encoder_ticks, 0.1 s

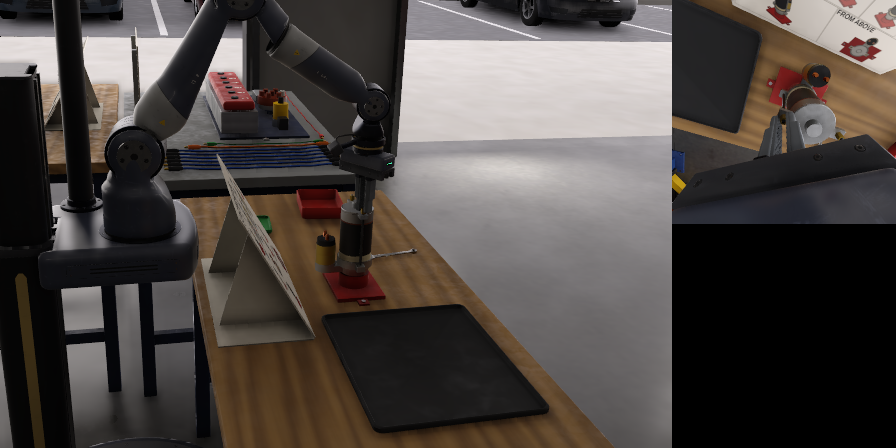R joints 6 38 85 0 57 -43, 525 -46 214, 0 0 -100, -60 80 1, 9. Torso joints 587. Base. Camera 39 -1538 783, 26 90 -36, 97 -26 4
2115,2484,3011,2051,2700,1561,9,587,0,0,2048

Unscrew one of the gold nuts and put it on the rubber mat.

2115,2484,3013,2049,2700,1259,0,587,0,0,2048
